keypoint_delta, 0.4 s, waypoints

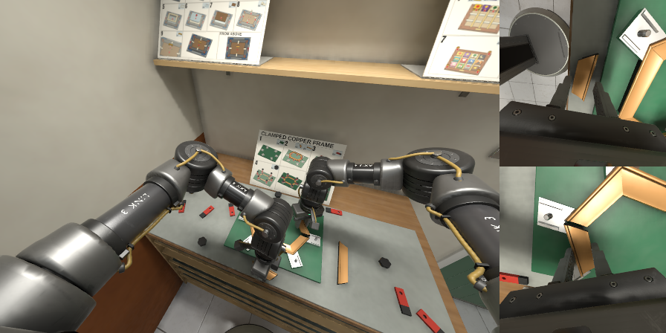R 216 634 372, 0 100 0, -99 0 -17, 30. L 48 642 210, 0 100 0, 45 0 89, 39. Base. Camera 690, 0 65 76, 100 0 0

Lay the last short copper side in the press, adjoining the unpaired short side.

R501501500471501495529500505 L500503500500500501500501501 B500500500
